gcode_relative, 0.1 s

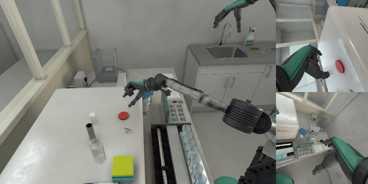R 430 25 1667, 0 0 -100, 100 0 0, 96, tips 15 -12 123, 21 106 124, 4 106 125, -13 107 122, -28 104 102. L 658 509 1377, 29 71 -64, -92 38 0, 47, tips 15 -4 124, 15 -89 125, 6 -44 74, -10 -40 66, -21 -39 60. Camera 118 945 1930, 59 -56 -59, -71 -71 -4

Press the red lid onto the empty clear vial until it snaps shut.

T2 G91 G1 X-2.2 Y7.7 Z-5.1 A0.0 B0.0 C0.0 S38.8
T2 M100 (thumb) -0.6 -8.5 -0.2
T2 M100 (index) 0.0 8.0 0.0
T2 M100 (middle) 0.1 0.1 -1.4
